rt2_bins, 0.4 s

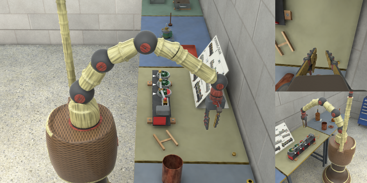R 703 -128 128, -2 1 -100, 100 -5 -2, 34. Base. Camera 135 -1421 1345, 11 80 -59, 99 -14 -1

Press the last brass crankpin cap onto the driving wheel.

0 175 71 109 128 128 135 183 128 128 128
